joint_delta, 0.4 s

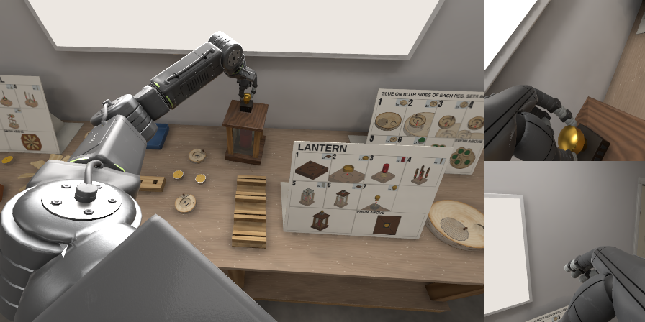R joints 113 59 -56 98 -91 71 -113, 508 -216 745, 37 69 -62, 92 -19 33, 81, tips 13 -10 103, 18 89 104, 3 89 105, -11 90 102, -24 88 86. L joints 51 55 -37 76 54 -67 14, 619 432 268, -2 3 -100, -100 -8 2, 12, tips 5 -22 105, 22 -54 106, 5 -38 58, -8 -35 52, -18 -33 47. Torso joints 941. Base. Head 39 51. Camera 113 48 706, 49 40 -78, 62 -78 0

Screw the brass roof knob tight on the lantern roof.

R500499500500500500500500 L500499500498500501499497t493499500i507500500m500500500r500500500l501500499 B500500500 E500500
